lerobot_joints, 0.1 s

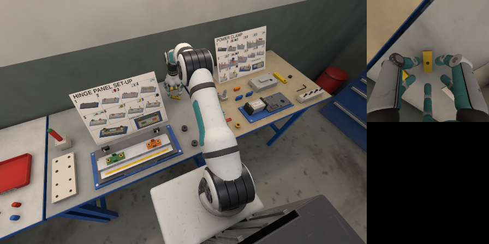R joints 8 58 66 0 56 -94, 733 -93 57, 0 0 -100, 6 100 0, 61, tips 0 -39 147, 36 -12 147, 23 31 147, -23 30 147, -36 -11 147. Torso joints 733. Base. Head -23 55. Camera 10 158 818, 52 -23 -82, -40 -92 0
{"j1.pos": 7.8, "j2.pos": 58.2, "j3.pos": 65.6, "j4.pos": -0.2, "j5.pos": 56.3, "j6.pos": -94.3, "grip.pos": 38, "thumb_x.pos": 0.0, "thumb_y.pos": -38.5, "thumb_z.pos": 146.8, "index_x.pos": 36.4, "index_y.pos": -12.0, "index_z.pos": 146.7, "middle_x.pos": 22.6, "middle_y.pos": 31.1, "middle_z.pos": 146.7, "ring_x.pos": -22.5, "ring_y.pos": 30.5, "ring_z.pos": 147.0, "little_x.pos": -36.0, "little_y.pos": -11.4, "little_z.pos": 146.7, "t1.pos": 733.1, "forward.pos": 0.0, "left.pos": 0.0, "turn_left.pos": 0.0, "pan.pos": -23.4, "tilt.pos": 55.4}

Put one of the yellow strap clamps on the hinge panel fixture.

{"j1.pos": 7.8, "j2.pos": 59.5, "j3.pos": 65.1, "j4.pos": -0.2, "j5.pos": 55.7, "j6.pos": -94.7, "grip.pos": 39, "thumb_x.pos": 0.0, "thumb_y.pos": -38.5, "thumb_z.pos": 146.8, "index_x.pos": 36.2, "index_y.pos": -12.3, "index_z.pos": 146.8, "middle_x.pos": 22.8, "middle_y.pos": 31.1, "middle_z.pos": 147.0, "ring_x.pos": -22.8, "ring_y.pos": 30.7, "ring_z.pos": 147.1, "little_x.pos": -36.3, "little_y.pos": -11.5, "little_z.pos": 146.8, "t1.pos": 733.1, "forward.pos": 0.1, "left.pos": 0.1, "turn_left.pos": 0.0, "pan.pos": -23.4, "tilt.pos": 55.4}
